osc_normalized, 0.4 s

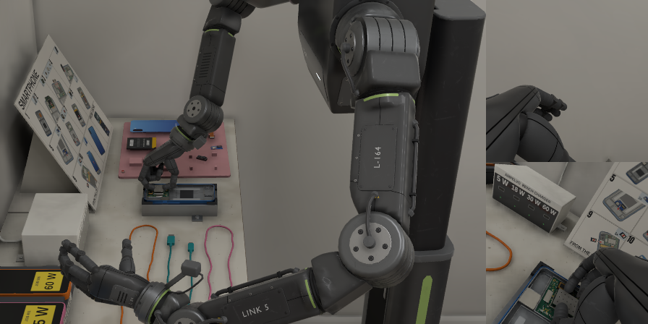R 399 -247 38, 5 23 -97, 100 -9 3, 8, tips 14 23 91, 15 51 93, 5 36 58, -9 35 51, -18 33 47. L 511 270 249, 30 -94 17, -91 -34 -23, 81, tips 13 10 103, 18 -89 104, 3 -89 105, -11 -90 102, -24 -88 86. Base. Camera 450 1328 971, -13 -87 -48, -99 14 3

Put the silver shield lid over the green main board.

[-0.003, 0.003, -0.013, 0.001, 0.005, 0.011, 1.00, 0.009, 0.014, -0.002, 0.004, -0.009, -0.005, 0.000, 0.006, -0.011, 0.000, 0.000, 0.000, -0.003, 0.008, -0.010, 0.000, 0.000, 0.000, 0.000, 0.000, 0.000, -1.00, 0.000, 0.000, 0.000, 0.000, 0.000, 0.000, 0.000, 0.000, 0.000, 0.000, 0.000, 0.000, 0.000, 0.000, 0.000, 0.000, 0.000, 0.000]
